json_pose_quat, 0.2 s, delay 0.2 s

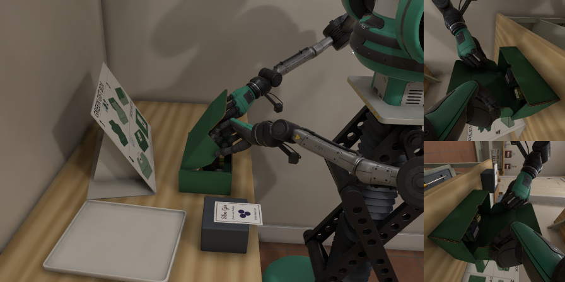R 427 -177 137, 80 -4 -59, 12 99 10, 0, tips 15 41 124, 20 53 125, 4 54 124, -12 57 120, -28 55 109. L 427 18 136, 80 7 -60, -15 98 -9, 0, tips 15 -39 124, 20 -52 125, 4 -54 125, -12 -56 120, -28 -56 109. Base. Camera 432 921 671, 1 -87 -49, -100 -4 4
{"right": {"position": [0.427, -0.177, 0.137], "rotation": [0.450, 0.074, 0.890, 0.017], "gripper": 0.000, "thumb": [0.015, 0.041, 0.124], "index": [0.020, 0.053, 0.125], "middle": [0.004, 0.054, 0.124], "ring": [-0.012, 0.057, 0.120], "little": [-0.028, 0.055, 0.109]}, "left": {"position": [0.427, 0.018, 0.136], "rotation": [0.448, -0.089, 0.890, -0.007], "gripper": 0.000, "thumb": [0.015, -0.039, 0.124], "index": [0.020, -0.052, 0.125], "middle": [0.004, -0.054, 0.125], "ring": [-0.012, -0.056, 0.120], "little": [-0.028, -0.056, 0.109]}, "base": [0.000, 0.000, 0.000]}

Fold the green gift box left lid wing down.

{"right": {"position": [0.412, -0.177, 0.099], "rotation": [0.592, 0.079, 0.802, 0.026], "thumb": [0.018, 0.060, 0.115], "index": [0.020, 0.040, 0.120], "middle": [0.005, 0.050, 0.122]}, "left": {"position": [0.410, 0.018, 0.096], "rotation": [0.589, -0.085, 0.803, -0.016], "thumb": [0.018, -0.057, 0.117], "index": [0.020, -0.042, 0.121], "middle": [0.005, -0.049, 0.122], "little": [-0.027, -0.054, 0.108]}}
